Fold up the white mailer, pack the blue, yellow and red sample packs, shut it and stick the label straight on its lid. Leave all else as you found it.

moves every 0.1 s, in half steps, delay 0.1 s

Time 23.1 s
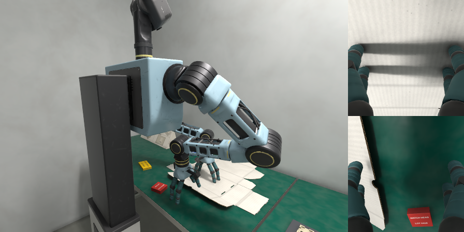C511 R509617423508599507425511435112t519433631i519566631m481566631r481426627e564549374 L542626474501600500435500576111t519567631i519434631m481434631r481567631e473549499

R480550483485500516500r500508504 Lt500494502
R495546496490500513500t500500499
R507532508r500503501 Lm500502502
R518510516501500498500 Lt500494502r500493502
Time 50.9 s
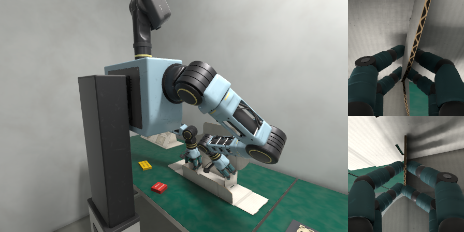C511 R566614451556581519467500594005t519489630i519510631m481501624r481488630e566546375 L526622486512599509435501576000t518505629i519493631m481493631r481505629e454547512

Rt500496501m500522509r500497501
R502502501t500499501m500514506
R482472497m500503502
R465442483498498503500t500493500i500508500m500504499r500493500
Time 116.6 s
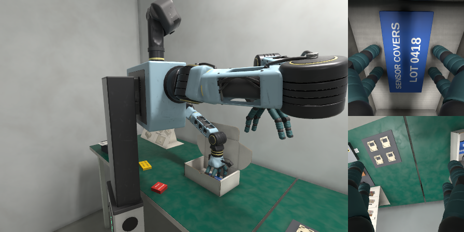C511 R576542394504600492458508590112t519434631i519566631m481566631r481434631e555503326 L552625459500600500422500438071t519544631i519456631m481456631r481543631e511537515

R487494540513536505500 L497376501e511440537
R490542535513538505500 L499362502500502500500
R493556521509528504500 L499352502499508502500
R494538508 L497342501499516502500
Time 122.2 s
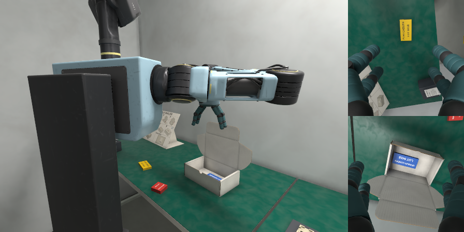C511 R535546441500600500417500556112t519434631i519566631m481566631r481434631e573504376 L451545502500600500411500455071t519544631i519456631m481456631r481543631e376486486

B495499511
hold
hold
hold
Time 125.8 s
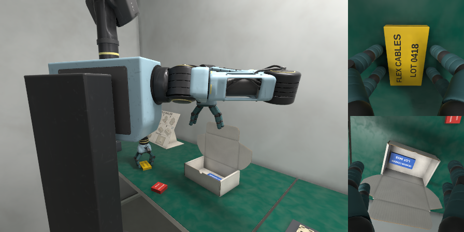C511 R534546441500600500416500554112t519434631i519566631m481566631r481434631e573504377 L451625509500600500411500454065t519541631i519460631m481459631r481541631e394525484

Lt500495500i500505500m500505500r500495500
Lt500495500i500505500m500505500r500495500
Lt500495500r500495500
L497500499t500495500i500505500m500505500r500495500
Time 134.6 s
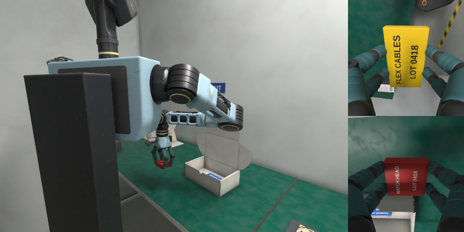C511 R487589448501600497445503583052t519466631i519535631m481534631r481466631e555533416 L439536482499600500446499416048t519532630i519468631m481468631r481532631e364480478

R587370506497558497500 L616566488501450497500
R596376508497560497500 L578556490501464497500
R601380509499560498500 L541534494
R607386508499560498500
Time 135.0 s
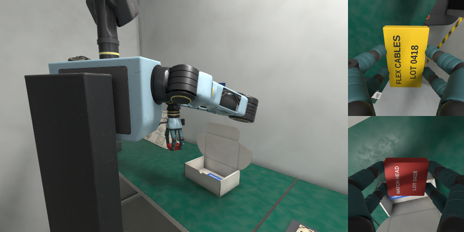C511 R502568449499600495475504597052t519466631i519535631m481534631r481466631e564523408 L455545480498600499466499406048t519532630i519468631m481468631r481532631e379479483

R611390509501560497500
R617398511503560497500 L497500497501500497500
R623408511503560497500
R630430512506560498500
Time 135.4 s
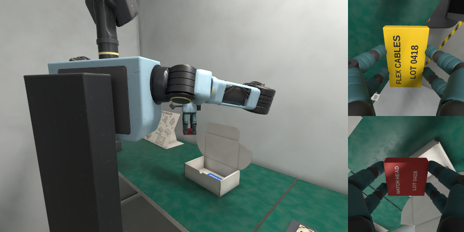C511 R518553451499600497503503600052t519466631i519535631m481534631r481466631e569515400 L455545480500600500466500406048t519532630i519468631m481468631r481532631e379480483

R627452511505556496500
R594474507505540496500
R551486503503522497500
hold
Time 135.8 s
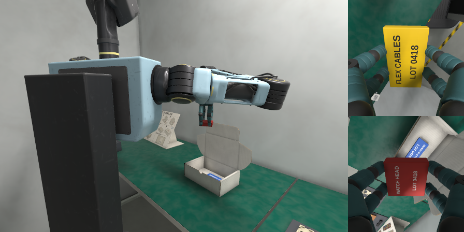C511 R537546452499600500531501595052t519466631i519535631m481534631r481466631e572509388 L455545480500600500466500406048t519532630i519468631m481468631r481532631e379480483

hold
R497498499
hold
hold
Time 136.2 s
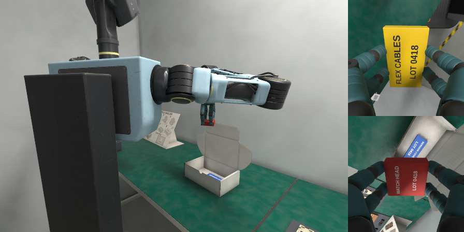C511 R538545453500600500533500594052t519466631i519535631m481534631r481466631e573509387 L455545480500600500466500406048t519532630i519468631m481468631r481532631e379480483

hold
R495500498 L497500499
hold
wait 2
L497498499
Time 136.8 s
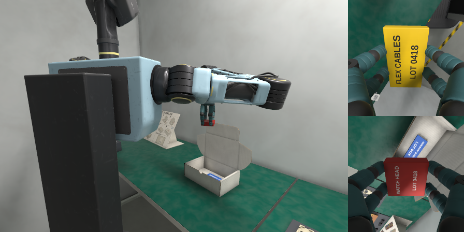C511 R538545453500600500533500594052t519466631i519535631m481534631r481466631e573509387 L455545480500600500466500406048t519532630i519468631m481468631r481532631e379480483

hold
Lt500485498m500525493
B501500497
B506499487
B512498473
B518496459
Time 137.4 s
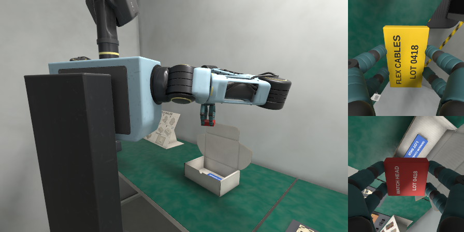C511 R539545451500600500535500594052t519466631i519535631m481534631r481466631e574509384 L457545481500600500464500407048t519532631i519468631m481468631r481532631e384480487

B524495446
B529494436
B532493428
B533492423
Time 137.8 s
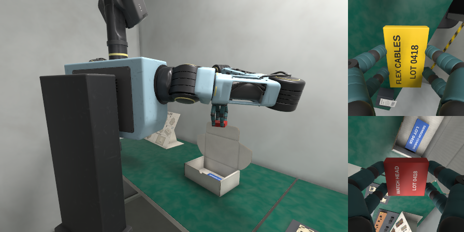C511 R553545446500600500547500588052t519466631i519535631m481534631r481466631e577509376 L475545486500600500452500412048t519532631i519468631m481468631r481532631e401480501

B534492421
B534492423
B532493427
B529493434
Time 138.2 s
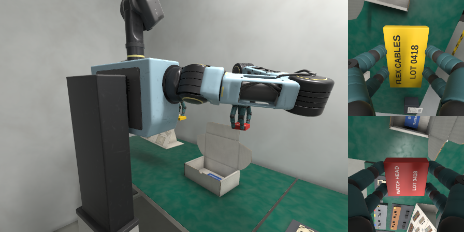C511 R572545432500600500566500575052t519466631i519535631m481534631r481466631e580509358 L505545488500600500434500425048t519532631i519468631m481468631r481532631e436480519

B524495444
B519496456
B513498470
B507499485
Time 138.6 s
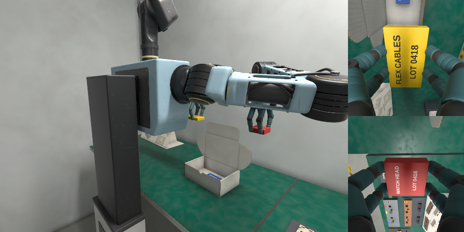C511 R584546419500600500577500564052t519466631i519535631m481534631r481466631e579509344 L528546485499600500422500437048t519532631i519468631m481468631r481532631e464480527

hold
hold
hold
hold
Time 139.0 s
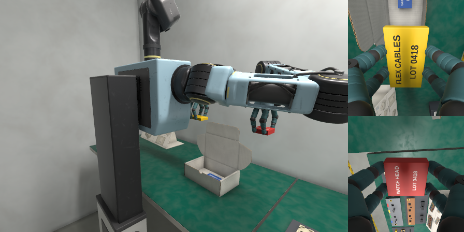C511 R585545416500600500579500562052t519466631i519535631m481534631r481466631e579509342 L530545485500600500421500439048t519532631i519468631m481468631r481532631e468480528

hold
R488460479 L529500466
R473428459 L554506433
R458450434 L576536407
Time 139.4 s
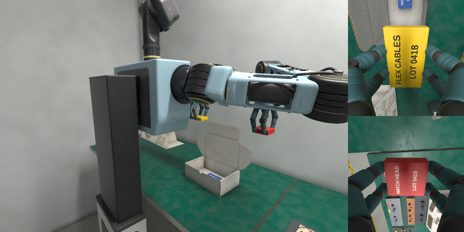C511 R584543415500600500579500562052t519466631i519535631m481534631r481466631e578507341 L533545483500600500421500439048t519532631i519468631m481468631r481532631e473480526

R454500423 L578574400e618528437
R463528437 L571612410e607546438
R478524465 L560636425e593560441
L546650442
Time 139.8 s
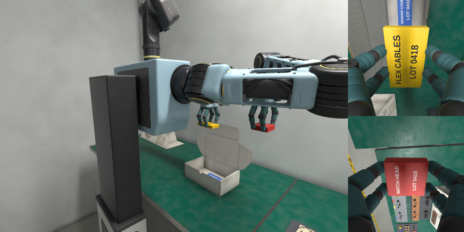C511 R578541404501600500579499562052t519466631i519535631m481534631r481466631e571503330 L545557467498600500421499439048t519532631i519468631m481468631r481532631e492486515

L534660458
L524666470
L512660479e538590460
L505616486
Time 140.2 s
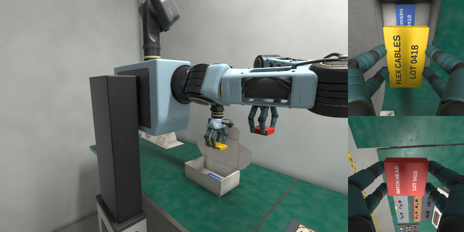C511 R578542404500600500579500562052t519466631i519535631m481534631r481466631e571503330 L551583460498600500421499439048t519532631i519468631m481468631r481532631e501500507

hold
L497522498
R494498501
hold
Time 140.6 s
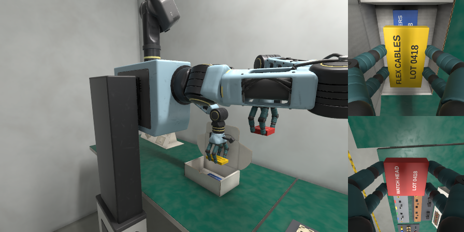C511 R578542404500600500579500562052t519466631i519535631m481534631r481466631e571503330 L552595459499600500421499439048t519532631i519468631m481468631r481532631e502504506

hold
L497498500
L497504500
L497532500500498500500
L497564500
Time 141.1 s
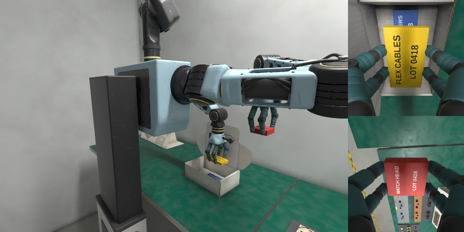C511 R578542404500600500579500562052t519466631i519535631m481534631r481466631e571503330 L552595459500600500421500439048t519532631i519468631m481468631r481532631e502505505

L496580499
L497580498501498498500
L496574499e506544477
L497570500e505540476
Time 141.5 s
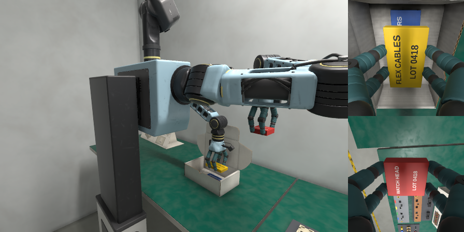C511 R578542404500600500579500562052t519466631i519535631m481534631r481466631e571503330 L552608459499600500422499438048t519532631i519468631m481468631r481532631e503514502

L497558500
L497546500
L496536499
R497498500 L496532499498500499500t500489498i500520495m500519495r500482496
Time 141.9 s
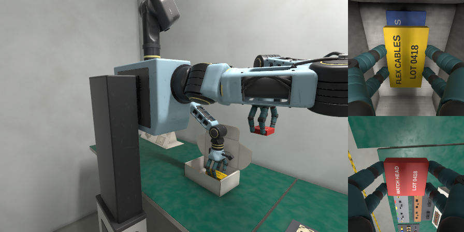C511 R578542404500600500579500562052t519466631i519535631m481534631r481466631e571503330 L552617459499600500422500438048t519532631i519468631m481468631r481532631e504519499

L497522500t500496499i500507499m500507499r500494499
Lt500501500i500499500m500499500r500501500
Lt500503500i500497500m500497500r500503500
Lt500505500i500495500m500495500r500504500
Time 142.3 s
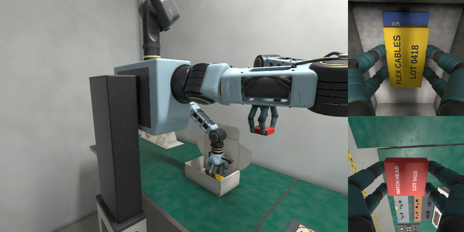C511 R578542404500600500579500562052t519466631i519535631m481534631r481466631e571503330 L552621459500600500422500438051t519534631i519466631m481466631r481534631e503521498

Lt500509500i500491500m500491500r500509500
Li500493500m500493500
Lt500504500r500505500
Li500499500m500499500
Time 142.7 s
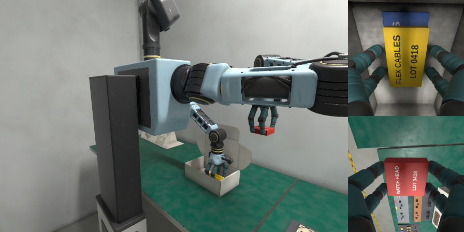C511 R578542404500600500579500562052t519466631i519535631m481534631r481466631e571503330 L552621459500600500422500438067t519542631i519459631m481459631r481541631e503521498

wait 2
L497462500
L497428500
L497398500e498432530
L497386500e495426531
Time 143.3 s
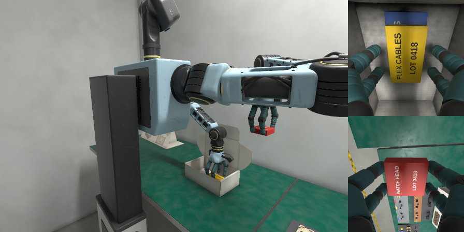C511 R578542404500600500579500562052t519466631i519535631m481534631r481466631e571503330 L552616459500600500422500438068t519542631i519458631m481458631r481542631e503518500

L491372506e491418533
L482360512e479412544
L466354527e464410551
L451354541e447408558
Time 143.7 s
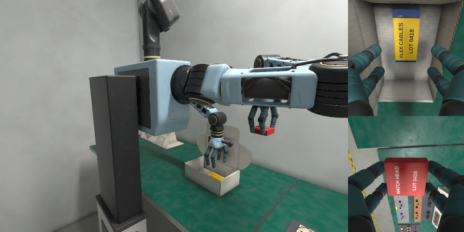C511 R578542404500600500579500562052t519466631i519535631m481534631r481466631e571503330 L551597460501600500422500438067t519542631i519458631m481458631r481542631e502505506

L436364555
R491496509 L425372565
R472488544 L415384572
R448484588 L409394577
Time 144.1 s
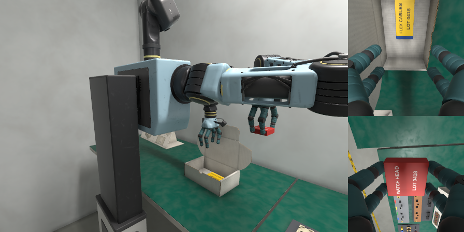C511 R577542405500600500579500562052t519466631i519535631m481534631r481466631e572504331 L541572469501600500422501438067t519542631i519458631m481458631r481542631e486488520

R427494625e580542650 L402404583e371450558
R416512644e572522668 L398410589
R412530646e553506667 L393418593
R411542643e533510668 L390424594
